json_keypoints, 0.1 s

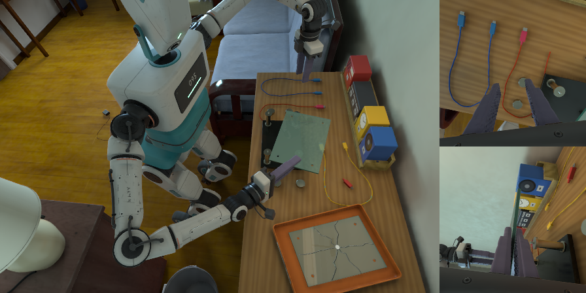R 515 -67 143, 52 86 -2, 0 -2 -100, 6. L 454 318 177, 0 0 -100, 59 -81 0, 44. Base. Camera 524 -527 861, -31 50 -81, 92 37 -12
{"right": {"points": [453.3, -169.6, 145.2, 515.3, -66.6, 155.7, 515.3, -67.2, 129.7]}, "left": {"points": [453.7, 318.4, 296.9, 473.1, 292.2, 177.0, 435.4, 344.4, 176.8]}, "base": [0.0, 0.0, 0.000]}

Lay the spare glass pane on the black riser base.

{"right": {"points": [443.2, -142.6, 138.8, 489.3, -31.9, 150.3, 489.3, -31.6, 130.3]}, "left": {"points": [453.1, 318.5, 297.2, 472.6, 292.2, 177.3, 434.8, 344.4, 177.0]}}
